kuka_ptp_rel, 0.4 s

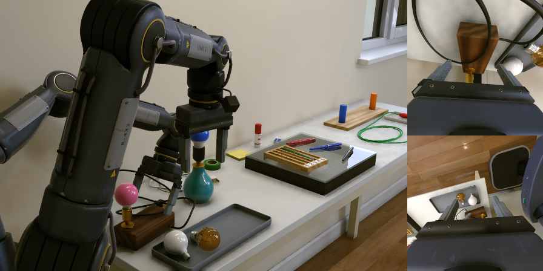R joints -38 20 -21 92 -12 75 120, 438 -131 304, 0 2 -100, -99 17 0, 80. L joints 9 69 30 56 -35 95 -146, 522 135 79, -50 -7 -86, 14 -99 0, 110. Torso joints 530. Camera -278 -789 696, 70 64 -33, 68 -73 2

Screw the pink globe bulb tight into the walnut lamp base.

R: PTP_REL {A1 0.02, A2 0.05, A3 0.00, A4 -0.05, A5 0.02, A6 0.01, A7 -0.02}
L: PTP_REL {A1 -1.77, A2 -5.11, A3 1.28, A4 -1.08, A5 2.28, A6 6.05, A7 0.73}
